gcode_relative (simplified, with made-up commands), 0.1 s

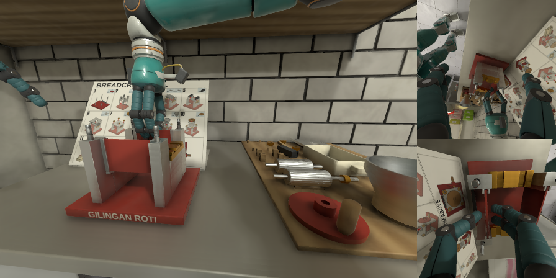R 533 -21 126, -4 2 -100, -91 42 5, 15, tips 0 -17 145, 12 16 146, -12 16 146. L 516 204 195, -5 -42 -91, 99 -13 0, 126, tips 0 75 146, 12 -74 147, -12 -74 147. Base. Head -20 14. Camera 196 -32 186, 91 -33 -24, -34 -94 0

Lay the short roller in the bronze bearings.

T1 G91 G1 X0.0 Y0.0 Z5.0 A0.0 B0.0 C0.0 S15.5
T2 G91 G1 X0.0 Y0.0 Z0.0 A0.0 B0.0 C0.0 S125.8
